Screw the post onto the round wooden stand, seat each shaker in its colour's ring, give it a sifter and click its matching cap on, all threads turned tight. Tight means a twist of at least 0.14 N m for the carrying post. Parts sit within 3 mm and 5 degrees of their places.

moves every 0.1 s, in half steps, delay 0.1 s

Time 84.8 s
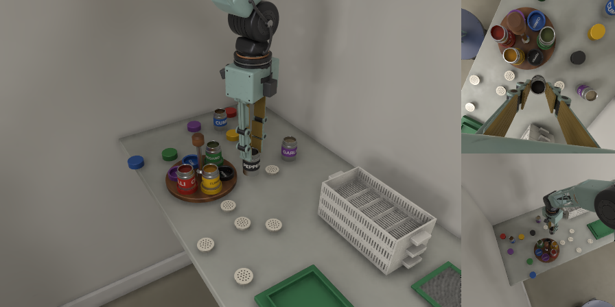C535 R509640463500600499560501580042e444474410

R412490527
R423506515
R450524507
R476530503
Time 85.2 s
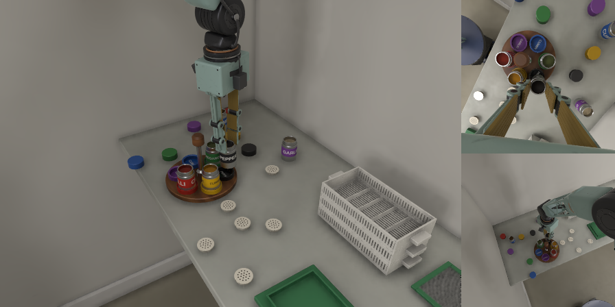C535 R493641467501600500560499580042e435469413

R493522501
R500510500
hold
hold
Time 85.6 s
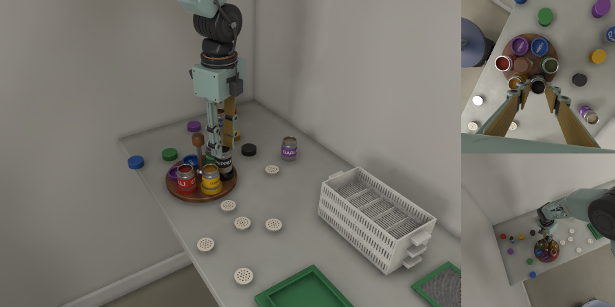C535 R493644468500600500560500580042e437471414

R501508498
R501516498
R501524498
R501522498
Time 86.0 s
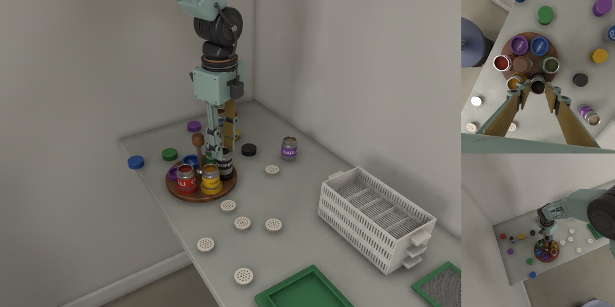C535 R493647467499600500560500580042e438472415

R500518500
R500512500
R500506500
hold
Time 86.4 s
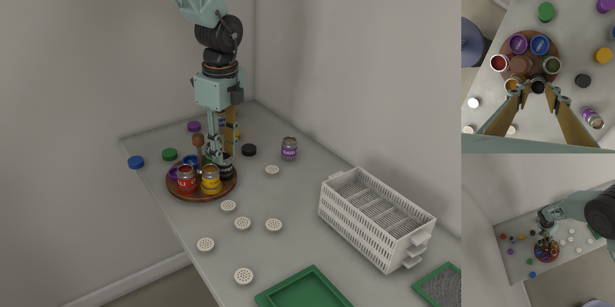C535 R493650467500600500560500580042e439474416

hold
R500502500500500500510
R500502500500500500508
hold
hold
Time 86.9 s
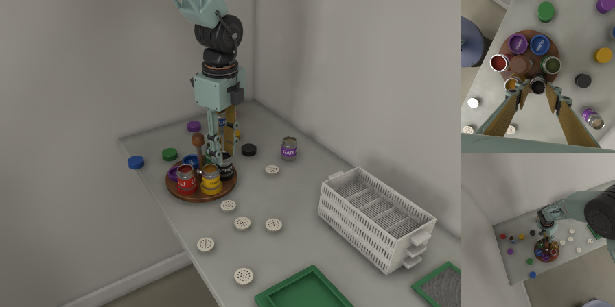C535 R493650467500600500560500580051e439474416

R500486500
R503464502
R512442507500500500510
R529430514
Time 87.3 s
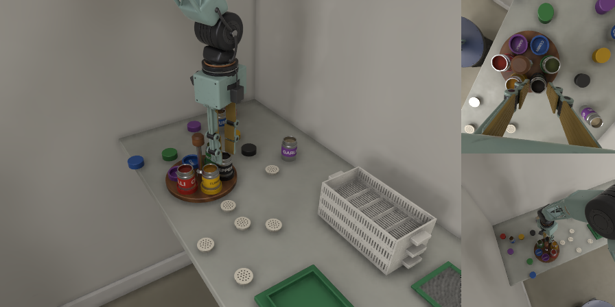C535 R493645467500600500560500580050e437471414

R548440524
R569458536
R583484544
R593506547
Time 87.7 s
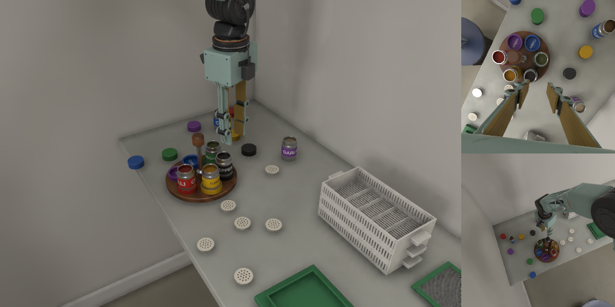C535 R505634473499600500560501580056e441474414

R595518548
R594524550
R592526549
R593528547
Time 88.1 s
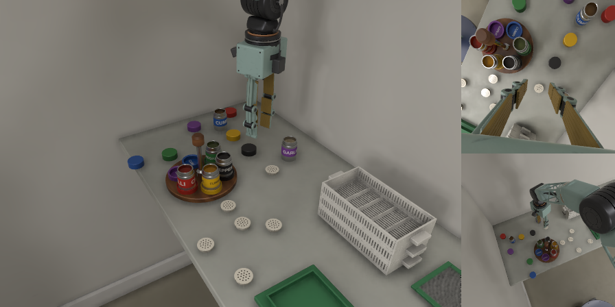C535 R523637483498600499560502580060e452491419

R589530545
R578532541
R558532532
R540530522
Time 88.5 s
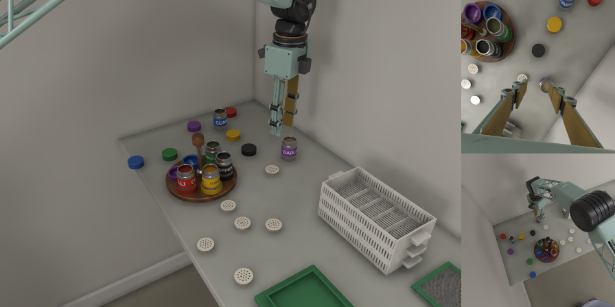C535 R540642492498600499560503580060e461510424

R523522513
R510512506
hold
R500500500
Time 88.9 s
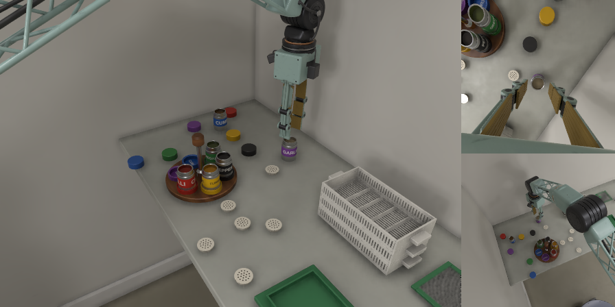C535 R544646494499600499560501580060e462514425

hold
hold
R498520499
R497540498
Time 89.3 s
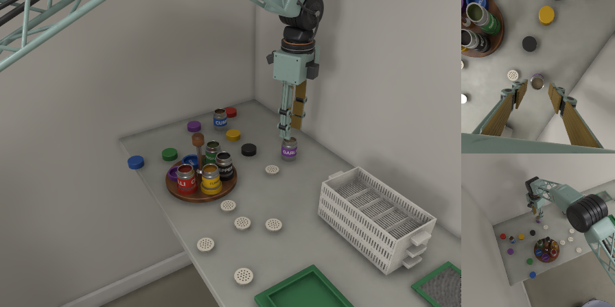C535 R544646494500600500560500580060e462513425

R497546498
R498532499
R500516500
hold
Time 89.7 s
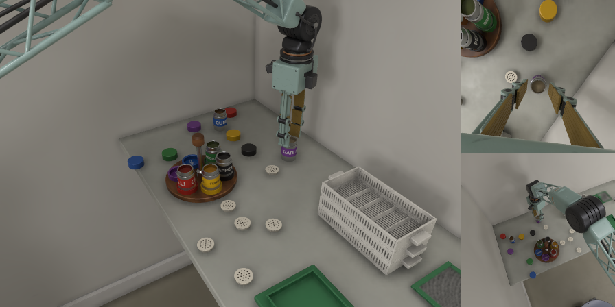C535 R544654493499600500560501580060e463517426

hold
R500498500501500498460
R500500500501500498460
R500500500500500500460
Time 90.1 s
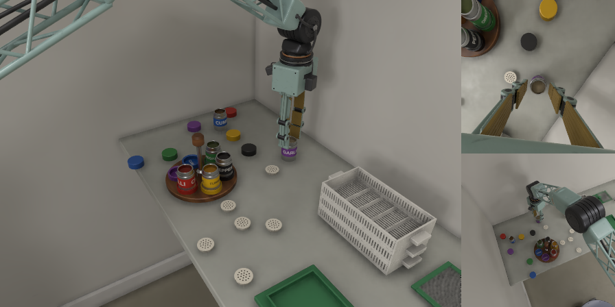C535 R544654493500600500560500580060e463516426

R500500500500500500460
R500502500500500500460
R498500499500500500490
R498498499500500500490
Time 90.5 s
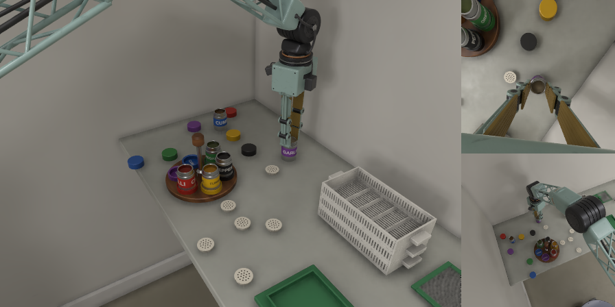C535 R544654493500600500560500580042e463516426

R488478500500500500490
R477456501
R452436503
R429432504
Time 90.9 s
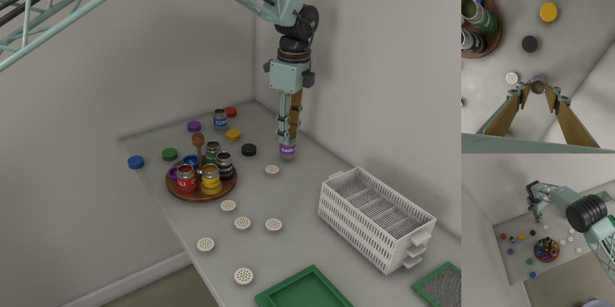C535 R540648493501600501560499580042e459507424

R413436504
R407440503
R404448504
R402448503
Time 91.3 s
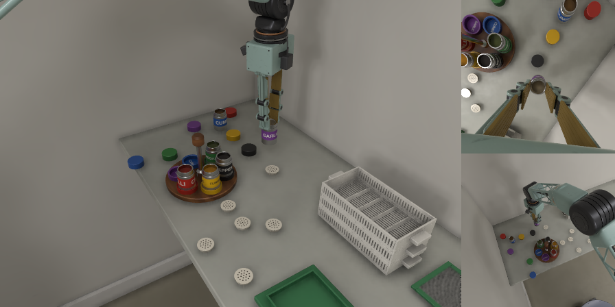C535 R523636494502600501560498580042e446488423

R402448496
R402446491
R404446483
R406446475
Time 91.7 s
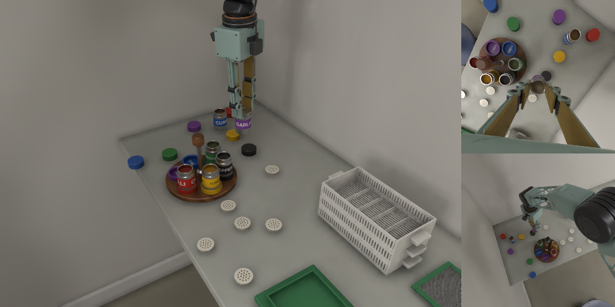C535 R502625493502600501560498580042e432472420

R410448464
R413448459
R417448452
R417450447
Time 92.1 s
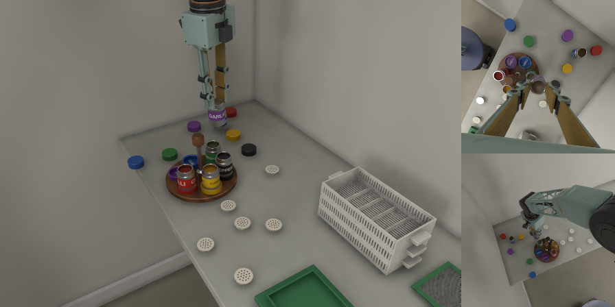C535 R484615486502600502560497580042e419457412

R417456443
R419466444
R430494450
R441524458
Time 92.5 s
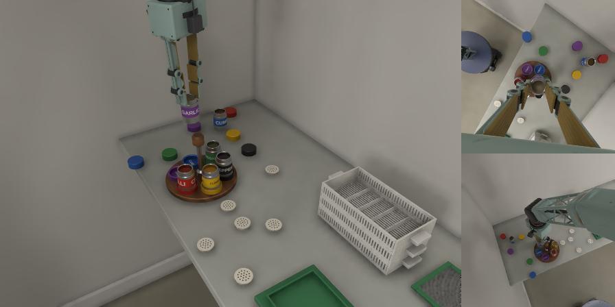C535 R467607474502600502560497580042e408445403

R459562470
R474586481
R488604493
R497606498
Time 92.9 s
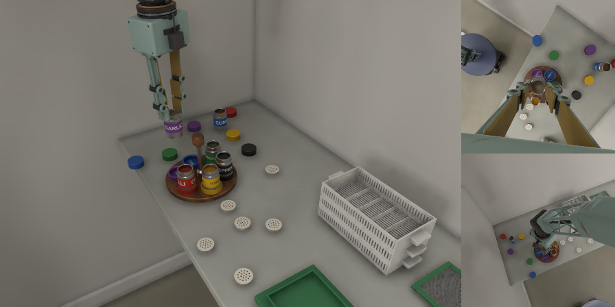C535 R459620469500600500560500580042e411449408

R500596500
R500584500
R498562499
R500544500
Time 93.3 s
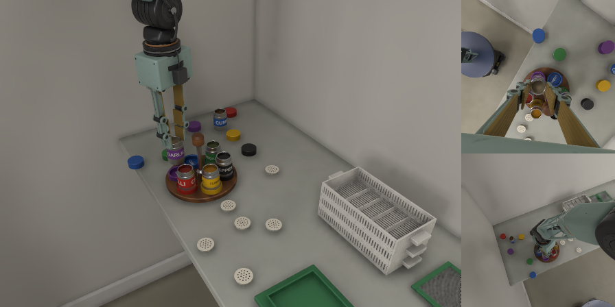C535 R459640469500600500560501580042e417459417

R500520500
R500508500
hold
hold
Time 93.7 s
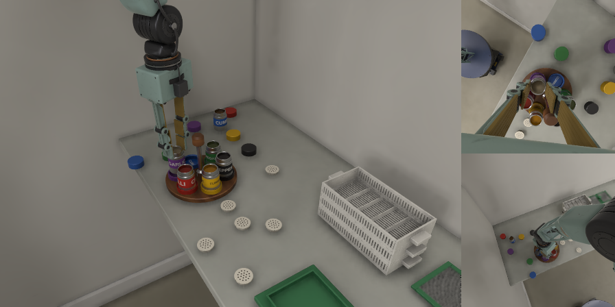C535 R459644469500600500560500580042e418461418

R499512497
R500524496
R501530498
R500522500
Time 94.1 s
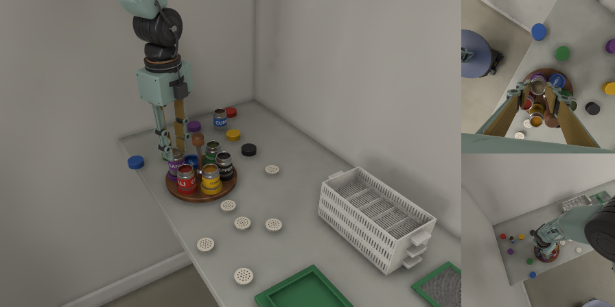C535 R459648468500600500560500580042e420463420

R500512500
hold
hold
R500502500500500500510
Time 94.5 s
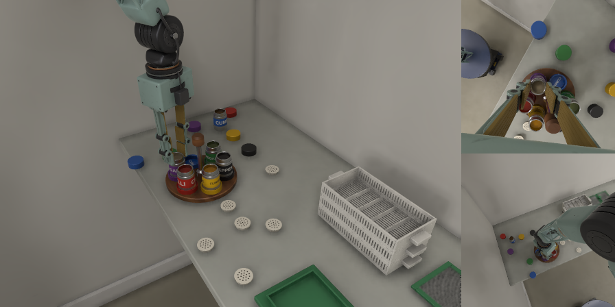C535 R459649468500600500560500580042e421464420

R500502500500500500508
hold
hold
hold
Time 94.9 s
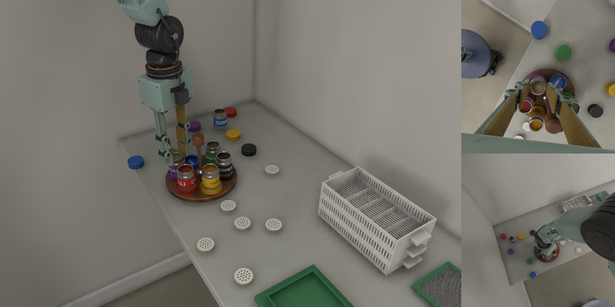C535 R459650468500600500560500580050e421464420

hold
R499486502
R501464503
R506442515500500500510
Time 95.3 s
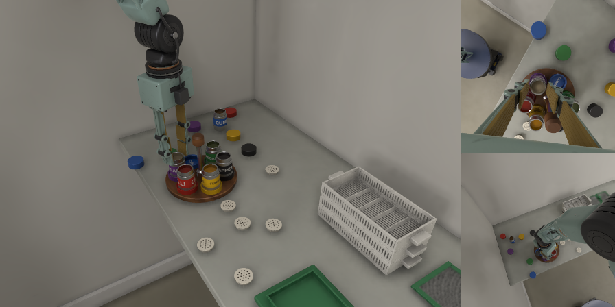C535 R459647468500600500560500580050e419462419

R513428530
R521436553
R528452573
R536478588
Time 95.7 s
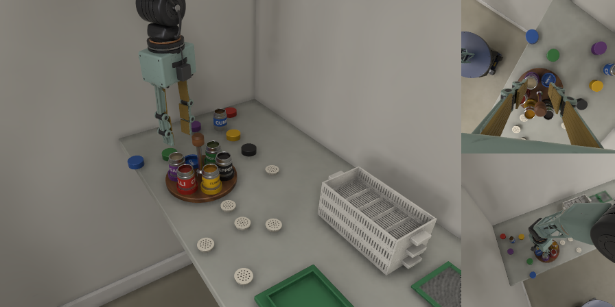C535 R463634478500600500560500580060e416459418

R540498598
R540512600
R539518602
R540518600
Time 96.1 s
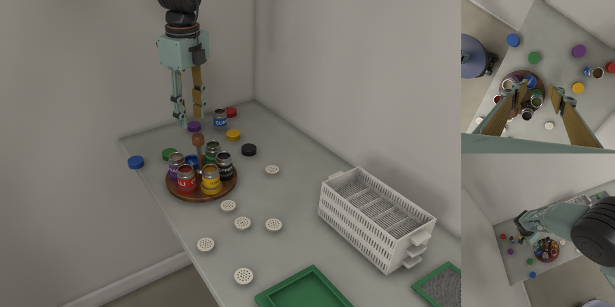C535 R470634498499600499560502580060e420471428

R541520598
R540520600
R540520600504500497500
R540520600
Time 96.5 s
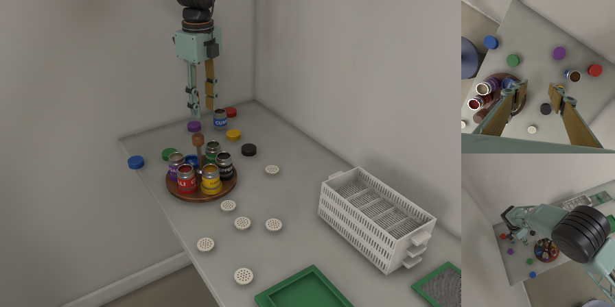C535 R479637518499600498560502580060e424486440

R540522600
R538524592
R532526582
R527528563
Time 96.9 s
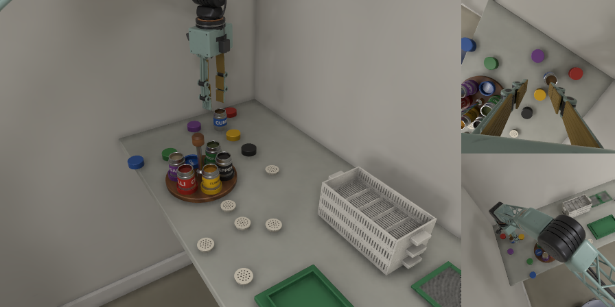C535 R486642537499600498560503580060e428506450

R517526544
R511522525
R505512512
hold
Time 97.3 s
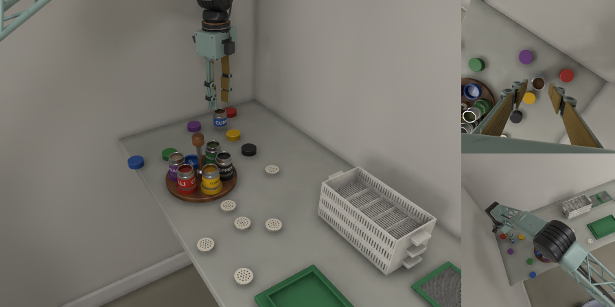C535 R489646543499600499560501580060e430514454

hold
hold
R498520499
R499540497
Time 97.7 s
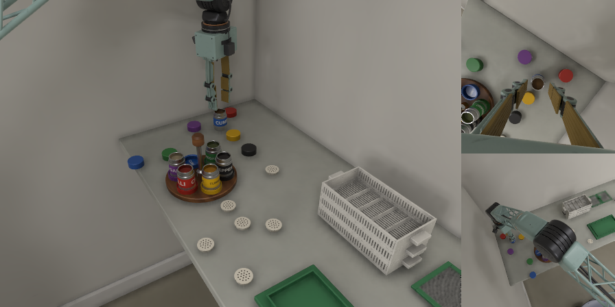C535 R489647543500600500560500580060e430513454

R498546499
R500534500
R500516500
hold
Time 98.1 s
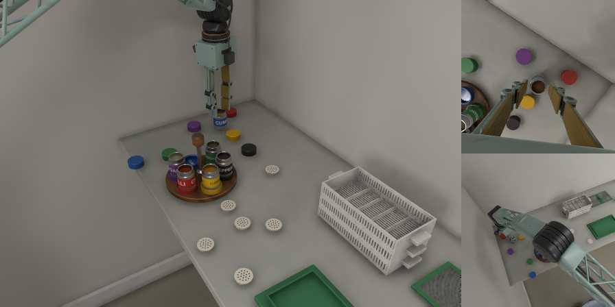C535 R488654543500600500560500580060e430517455

hold
R500498500500500500460
R500500500500500500460
R500500500500500500460
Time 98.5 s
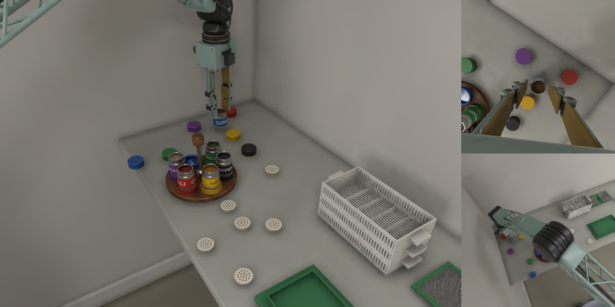C535 R489654543500600500560500580054e430517455

R500500500500500500460
R500500500500500500460
R500500500500500500490
R498498499500500500490
R491480491500500500490
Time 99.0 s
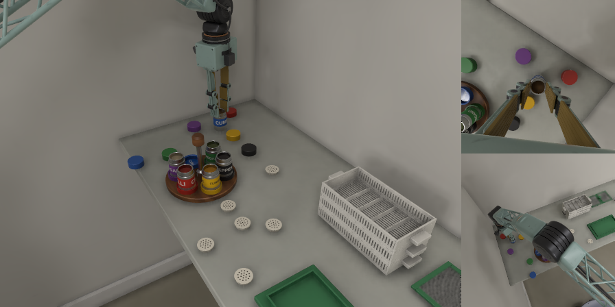C535 R488654543500600500560500580042e430516455

R479460479
R459448459
R442456440
R431468427
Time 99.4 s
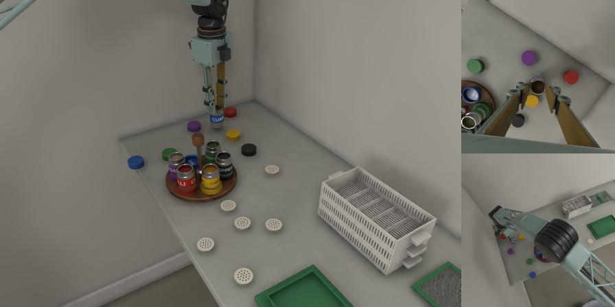C535 R483647537501600501560499580042e425500449

R430476420
R438482410
R450482404
R468482397
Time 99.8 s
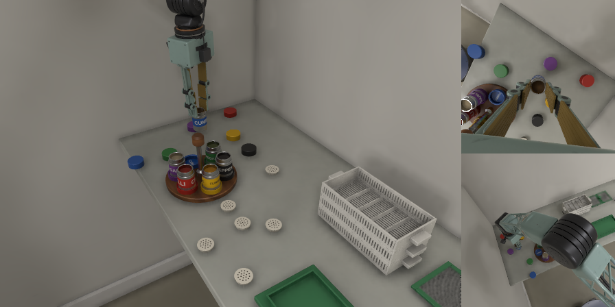C535 R469642520502600502560497580042e418481440

R483482395
R498486392
R507490392
R510500403
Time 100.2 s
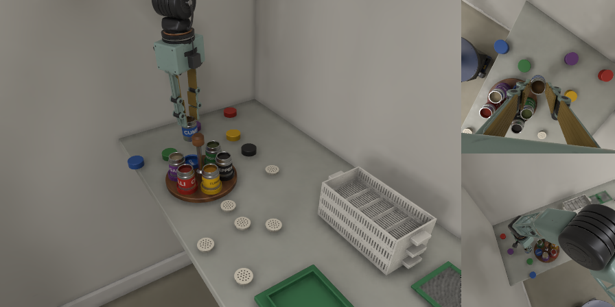C535 R466639498501600502560498580042e418469428

R511512419
R507526447
R506530473
R503522490
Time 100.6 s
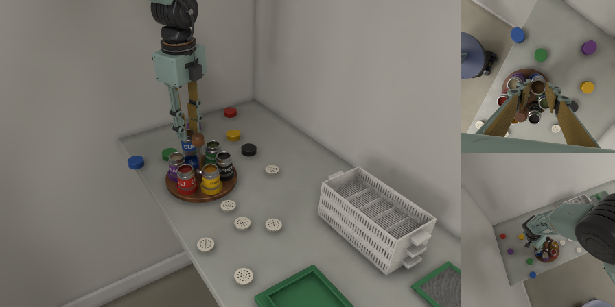C535 R467642484500600501560499580042e421467423

hold
hold
hold
R502512501
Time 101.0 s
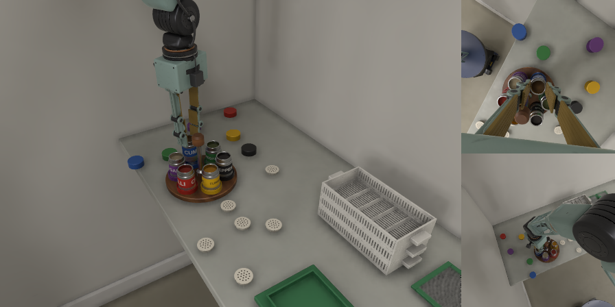C535 R467644483500600500560500580042e422468424

R503524499
R503530499
R502522501
hold
